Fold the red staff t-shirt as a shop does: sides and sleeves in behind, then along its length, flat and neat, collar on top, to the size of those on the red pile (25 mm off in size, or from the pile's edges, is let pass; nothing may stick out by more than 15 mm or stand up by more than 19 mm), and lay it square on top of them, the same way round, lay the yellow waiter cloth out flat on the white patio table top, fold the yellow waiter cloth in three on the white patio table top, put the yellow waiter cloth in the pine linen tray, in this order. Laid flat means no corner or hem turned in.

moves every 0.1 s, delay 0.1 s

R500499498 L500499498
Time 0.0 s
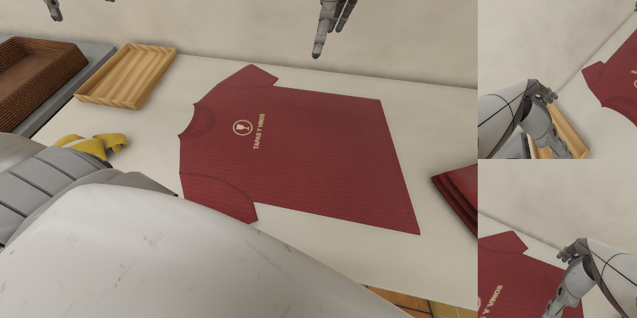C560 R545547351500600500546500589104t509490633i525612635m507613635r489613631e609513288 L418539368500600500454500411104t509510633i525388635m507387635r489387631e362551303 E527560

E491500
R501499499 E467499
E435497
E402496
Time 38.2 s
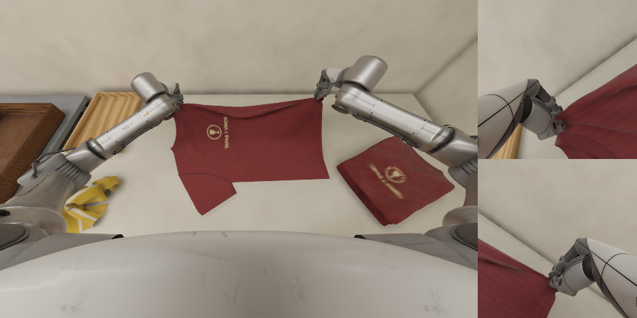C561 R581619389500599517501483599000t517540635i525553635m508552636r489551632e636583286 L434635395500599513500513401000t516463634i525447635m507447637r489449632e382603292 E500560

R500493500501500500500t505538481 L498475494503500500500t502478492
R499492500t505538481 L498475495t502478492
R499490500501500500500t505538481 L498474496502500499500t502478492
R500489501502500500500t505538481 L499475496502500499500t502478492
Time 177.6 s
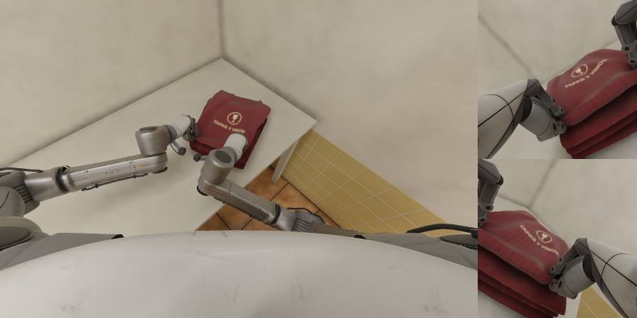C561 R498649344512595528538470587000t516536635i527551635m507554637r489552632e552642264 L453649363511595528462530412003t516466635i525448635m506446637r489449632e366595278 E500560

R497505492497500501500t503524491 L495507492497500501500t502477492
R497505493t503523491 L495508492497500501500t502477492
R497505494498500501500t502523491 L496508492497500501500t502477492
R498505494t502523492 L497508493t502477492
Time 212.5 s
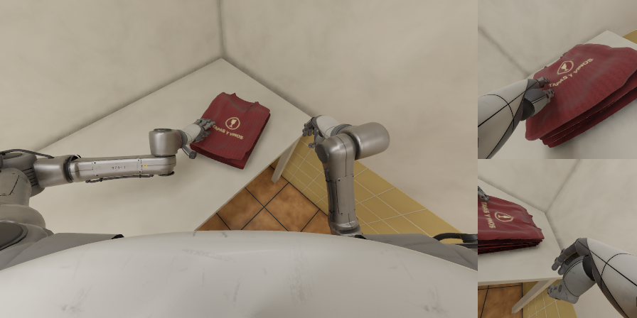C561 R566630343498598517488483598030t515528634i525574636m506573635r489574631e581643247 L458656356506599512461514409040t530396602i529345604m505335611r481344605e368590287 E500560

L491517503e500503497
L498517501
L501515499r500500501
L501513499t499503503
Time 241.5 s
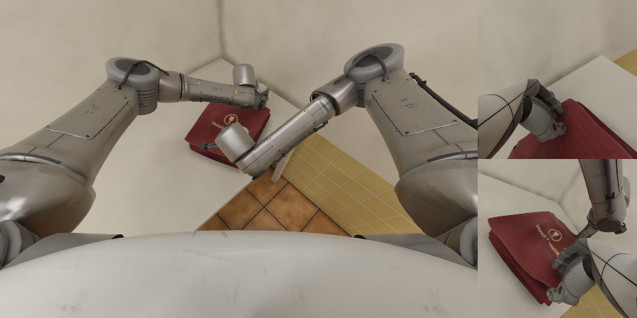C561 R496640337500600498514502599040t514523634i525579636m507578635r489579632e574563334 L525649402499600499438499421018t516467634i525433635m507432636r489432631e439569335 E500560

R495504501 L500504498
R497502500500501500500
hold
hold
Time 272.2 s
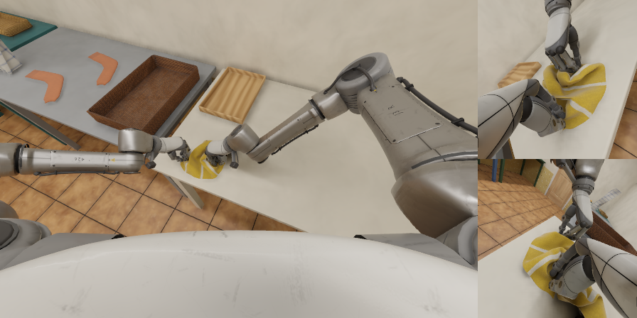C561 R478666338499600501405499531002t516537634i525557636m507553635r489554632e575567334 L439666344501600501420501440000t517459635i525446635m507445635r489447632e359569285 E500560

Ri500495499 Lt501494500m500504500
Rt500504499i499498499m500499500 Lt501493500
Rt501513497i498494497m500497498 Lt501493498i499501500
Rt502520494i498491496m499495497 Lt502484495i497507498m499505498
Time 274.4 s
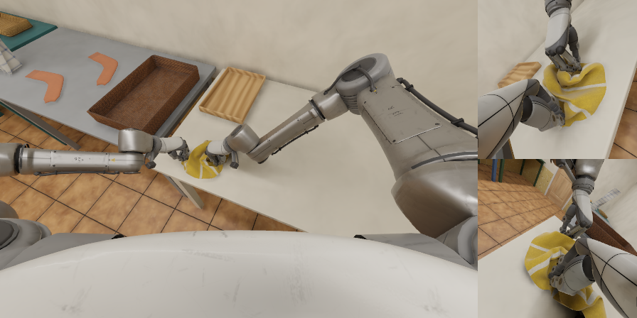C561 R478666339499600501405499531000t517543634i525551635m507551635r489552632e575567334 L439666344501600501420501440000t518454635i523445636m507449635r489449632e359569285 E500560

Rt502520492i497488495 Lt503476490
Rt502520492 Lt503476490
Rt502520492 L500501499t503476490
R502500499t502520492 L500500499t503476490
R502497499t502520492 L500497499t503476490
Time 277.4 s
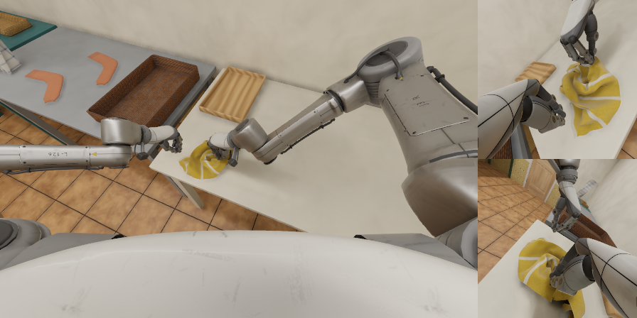C561 R482650336497600501414497551000t517543634i523552635m507552636r489552632e583559333 L437650345502600502429503429000t518454634i525444636m506446635r489445632e355560280 E500560

Rt502520492 L503502498500501501500t498515500i501485501m500486501r500489500
Rt502520492 L503505498499503501500t497521500i501485500m500481502r500478501
Rt502520492 L504507498499504501500i500483500m500487499r500484500
Rt502520492 L506508498499504502500i499491499m500490499
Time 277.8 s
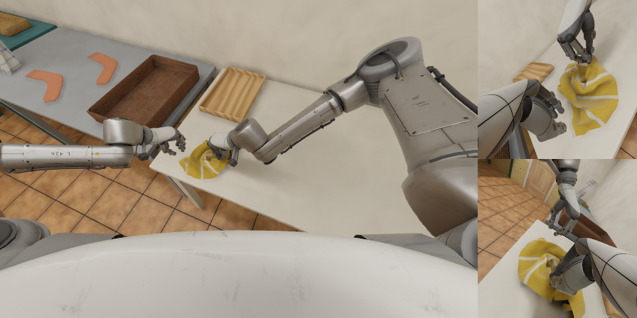C561 R482650336497600501414497551000t517543634i523552635m507552636r489552632e583559333 L438652344501600501427502432028t515473634i526428636m506428636r489425632e356561282 E500560

Rt502520492 L506509498499503502500r500497499
Rt502520492 L505510498499503501500
Rt502520492 L505510498500503501500
Rt502520492 L505510499500503501500
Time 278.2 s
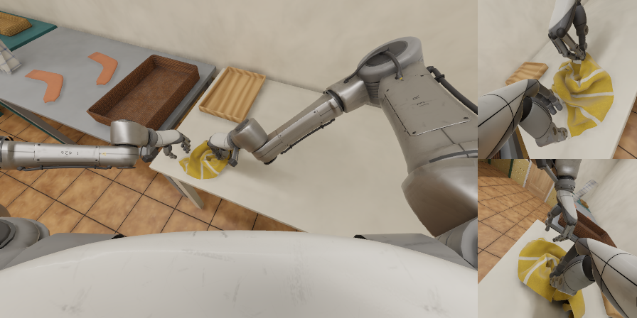C561 R482650336497600501414497551000t517543634i523552635m507552636r489552632e583559333 L440657344499600500424499436036t514476634i525423635m507423635r489423631e357563284 E500560

Rt502520492 L504511499500503500500
Rt502520492 L504511499500502500500
Rt502520492 L503511499500502500500
Rt502520492 L503509499
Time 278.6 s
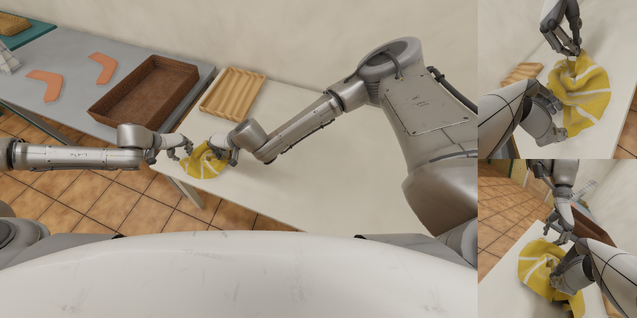C561 R482650336497600501414497551000t517543634i523552635m507552636r489552632e583559333 L441662344499600499421499439036t514476634i525423635m507423635r489422631e359566286 E500560

Rt502520492 L503508499
Rt502520492 L502505499
Rt502520492 L502502499
Rt502520492
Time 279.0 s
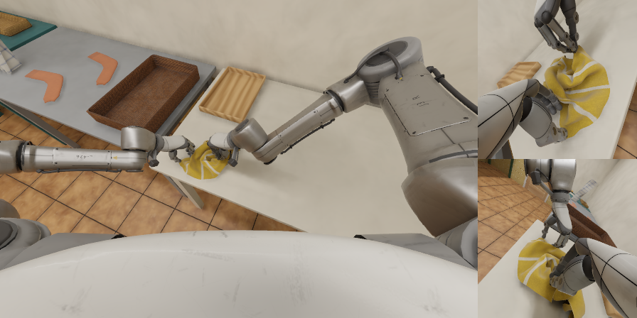C561 R482650336497600501414497551000t517543634i523552635m507552636r489552632e583559333 L442665344499600499421499439036t514476634i525423635m507423635r489422631e360569287 E500560

Rt502520492 L501500499
Rt502520492
Rt502520492
Rt502520492
Rt502520492
Rt502520492 L501500499
Rt502520492 L501501499
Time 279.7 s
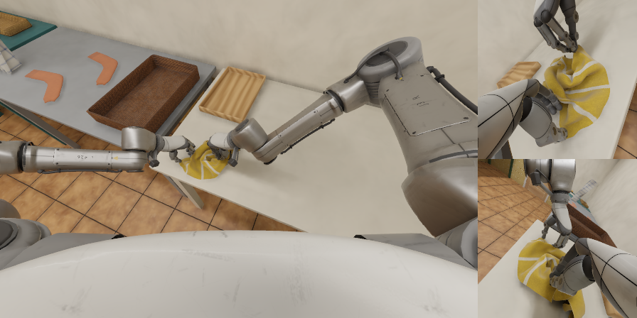C561 R482650336497600501414497551000t517543634i523552635m507552636r489552632e583559333 L442665344499600499421499439036t514476634i525423635m507423635r489422631e360569287 E500560

Rt502520492 L501502499
Rt502520492
Rt502520492 L500501499
Rt502520492 L500502499
Rt502520492
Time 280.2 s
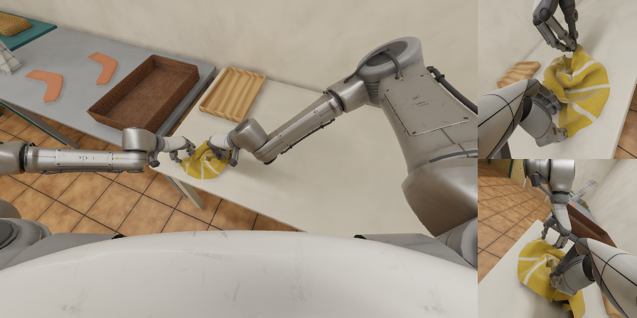C561 R482650336497600501414497551000t517543634i523552635m507552636r489552632e583559334 L442666344500600500421500439036t514476634i525424635m507423635r489422631e360570287 E500560

Rt502520492
Rt502520492
Rt502520492
Rt502520492
Rt502520492 Lt500499500m500500501
Rt502520492
Rt502520492
Rt502520492
Rt502520492 Lt501496500i500502500m500503500r500503500
Rt502520492 Lt501495500i500504500m500505500r500505500
Rt502520492 Lt501495500m500505500
Rt502520492 Lt501496500i500504500m500505500r500505500
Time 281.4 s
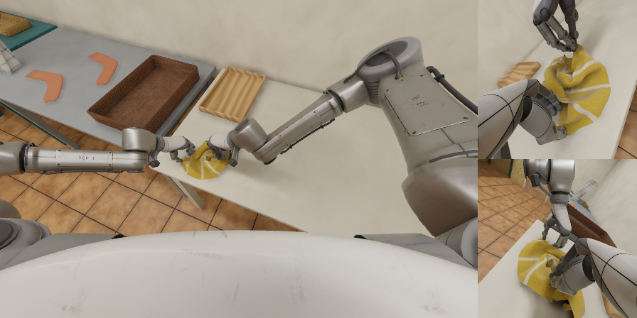C561 R482650336497600501414497551000t517543634i523552635m507552636r489552632e583559334 L442666344500600500421500439027t515471634i525426635m507428635r489427631e360570286 E500560

Rt502520492 Lt501496500i500504500m500505500r500505500
Rt502520492 Lt501496500i500504500m500505500r500505500
Rt502520492 Lt501496500i500504500m500505500r500505500
Rt502520492 Lt501496500i500504500m500505500r500505500
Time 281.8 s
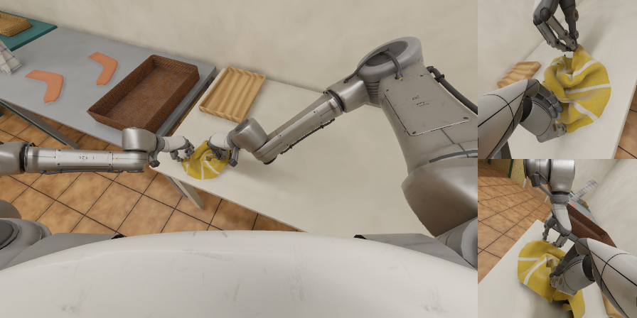C561 R482650336497600501414497551000t517543634i523552635m507552636r489552632e583559334 L442666344500600500421500439018t516467634i525431635m507434635r489433631e360570287 E500560

Rt502520492 Lt501496500i500504500m500505500r500505500
Rt502520492 Lt501496500i500504500m500505500r500505500
Rt502520492 Lt501496500i500504500m500505500r500505500
Rt502520492 Lt501496500i500504500m500505500r500505500
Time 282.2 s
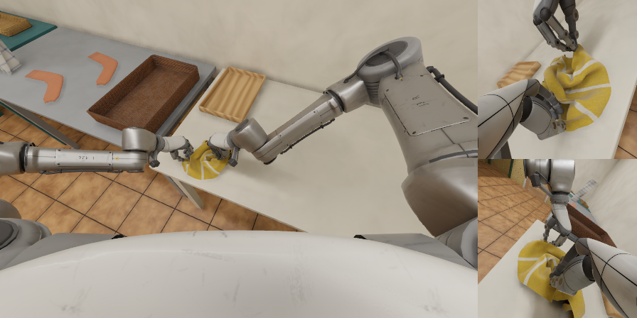C561 R482650336497600501414497551000t517543634i523552635m507552636r489552632e583559334 L442666344500600500421500439008t516462634i525435635m507440635r489439631e360570287 E500560

Rt502520492 Lt501495500i500504500m500505500r500505500
Rt502520492 Lt501495500i500504500m500505500r500505500
Rt502520492 Lt501494500i500505500m500505500r500505500
Rt502520492 Lt501493500i500505500m500505500r500505500
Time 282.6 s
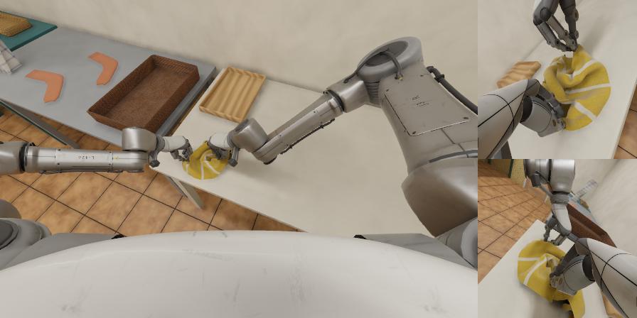C561 R482650336497600501414497551000t517543634i523552635m507552636r489552632e583559334 L442666344499600500421499439002t517461635i525439636m507445636r489445632e360570287 E500560

Rt502520492 Lt501497499i499506500
Rt502520492 Li499506500
Rt502520492 Li500506499m500502499
Rt502520492 L501502498t501491498i500503499m500503499
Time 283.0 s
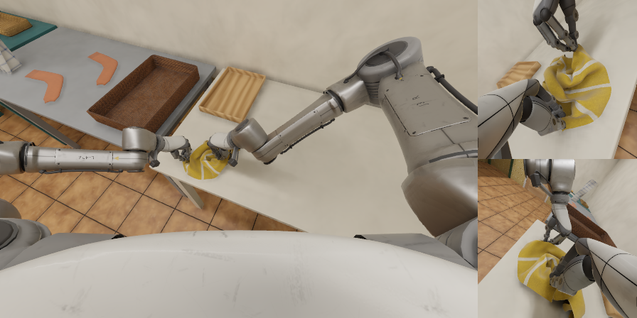C561 R482650336497600501414497551000t517543634i523552635m507552636r489552632e583559333 L442666344499600500421499439000t517461635i525446636m507448636r489448631e360570287 E500560

Rt502520492 L500501498t502483495i499505497m499505497
Rt502520492 Lt503475491i497509495m499507496
Rt502520492 L501502499t503474490i497511495m499508496
Rt502520492 Lt503475490
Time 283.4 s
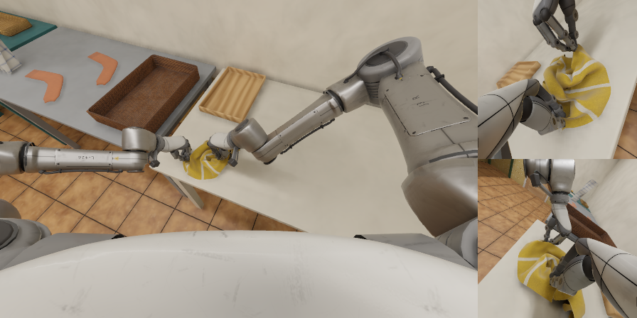C561 R482650336497600501414497551000t517543634i523552635m507552636r489552632e583559334 L442666344499600500421499439000t517457635i525444635m507448636r489449631e360570287 E500560

Rt502520492 Lt503476490
Rt502520492 Lt503476490
Rt502520492 L501501498t503476490
Rt502520492 Lt503476490
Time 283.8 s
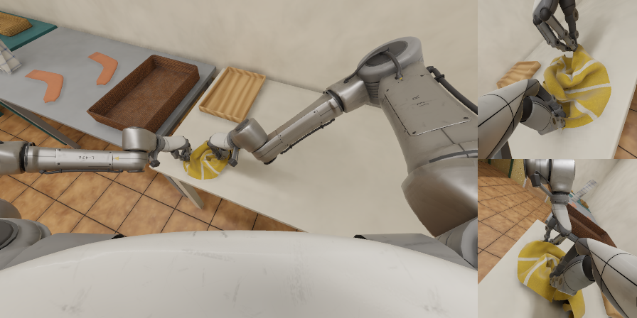C561 R482650336497600501414497551000t517543634i523552635m507552636r489552632e583559334 L442666344499600500421499439000t517457635i526444636m507448636r489449631e360570287 E500560

Rt502520492 Lt503476490
Rt502520492 Lt503476490
Rt502520492 Lt503476490
Rt502520492 L501502499t503476490
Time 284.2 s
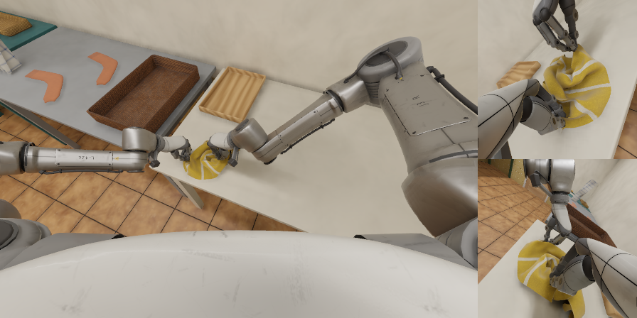C561 R482650336497600501414497551000t517543634i523552635m507552636r489552632e583559333 L442666344499600500421499439000t517457635i526444636m507448636r489449631e360570287 E500560

Rt502520492 Lt503476490
Rt502520492 Lt503476490
Rt502520492 Lt503476490
Rt502520492 L501501498t503476490
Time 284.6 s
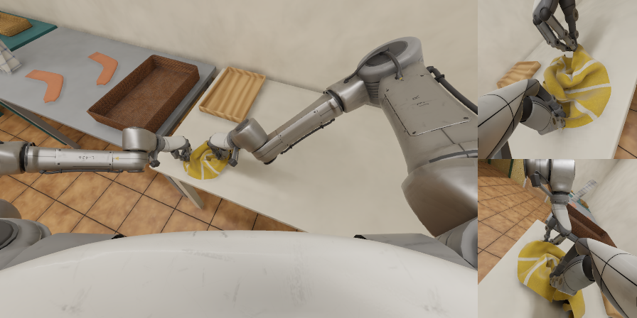C561 R482650336497600501414497551000t517543634i523552635m507552636r489552632e583559334 L442666344499600500421499439000t517457635i526444636m507448636r489449631e360570287 E500560

Rt502520492 Lt503476490
Rt502520492 Lt503476490
Rt502520492 Lt503476490
Rt502520492 Lt503476490
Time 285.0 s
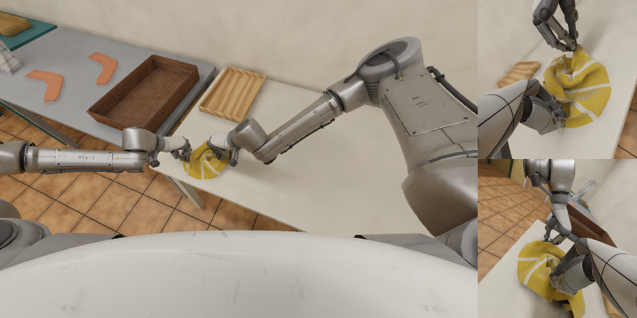C561 R482650336497600501414497551000t517543634i523552635m507552636r489552632e583559333 L442666344499600500421499439000t517457635i526444636m507448636r489449631e360570287 E500560

Rt502520492 Lt503476490
Rt502520492 Lt503476490
Rt502520492 Lt503476490
Rt502520492 Lt503476490
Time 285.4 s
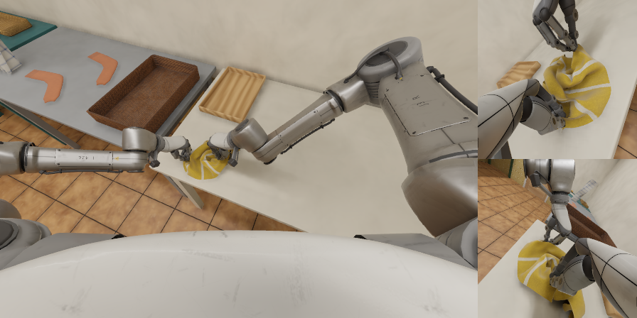C561 R482650336497600501414497551000t517543634i523552635m507552636r489552632e583559333 L442666344499600500421499439000t517457635i526444636m507448636r489449631e360570287 E500560

Rt502520492 Lt503476490
Rt502520492 Lt503476490
Rt502520492 Lt503476490
R501499499t502520492 L501500499t503476490
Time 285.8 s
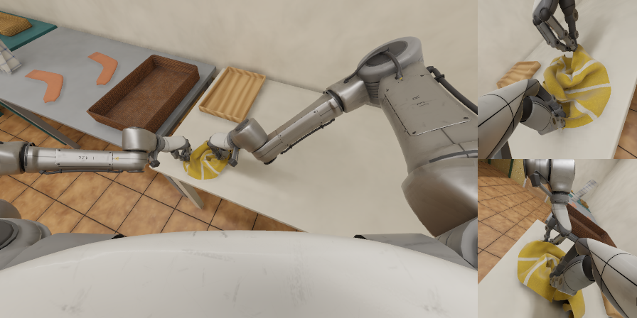C561 R482650336497600501414497551000t517543634i523552635m507552636r489552632e583559333 L442666344499600500421499439000t517457635i526444636m507448636r489449631e360570287 E500560

R501498498500501500500t502520492 L501497499t503476490
R503497498501502500500t502520492 L501492499t503476490
R504495498501503500500t502520492 L501486499t503476491
R506494498501504500500t502520492 L501482499t503476491
